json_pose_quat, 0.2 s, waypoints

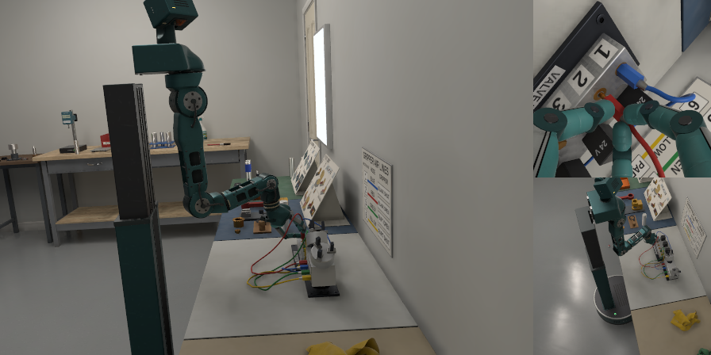R 452 121 88, 72 19 -67, 65 14 75, 9, tips 0 -17 152, 9 5 149, -10 6 149. Base. Camera 158 -1512 646, 10 97 -20, 99 -12 -6
{"arm": {"position": [0.452, 0.121, 0.088], "rotation": [0.245, 0.570, 0.712, 0.327], "gripper": 0.009, "thumb": [0.000, -0.017, 0.152], "index": [0.009, 0.005, 0.149], "middle": [-0.010, 0.006, 0.149]}, "base": [0.000, 0.000, 0.000]}

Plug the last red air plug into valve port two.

{"arm": {"position": [0.452, 0.121, 0.084], "gripper": 0.000, "index": [-0.003, -0.002, 0.141], "middle": [0.003, -0.002, 0.141]}}
